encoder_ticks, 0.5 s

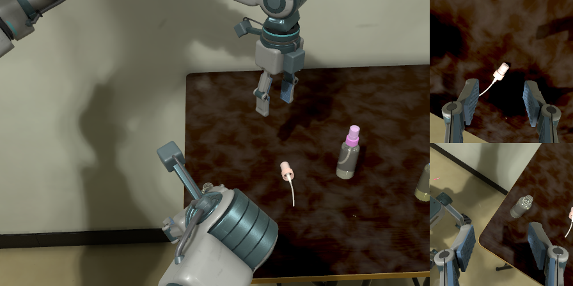R joints 97 35 -85 98 -53 64 -77, 464 15 191, -27 69 -68, 78 56 26, 62. L joints 120 42 -117 76 109 -84 -19, 601 309 166, 0 0 -100, 76 66 0, 52. Torso joints 245. Camera 520 -424 717, -4 74 -67, 100 3 -2
3147,2444,1082,3163,1446,2777,1177,62,3419,2520,721,2916,3286,1097,1830,52,245

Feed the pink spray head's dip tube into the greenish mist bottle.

3027,2475,1090,3199,1467,2586,1244,62,3368,2474,722,2859,3277,1133,1640,52,245
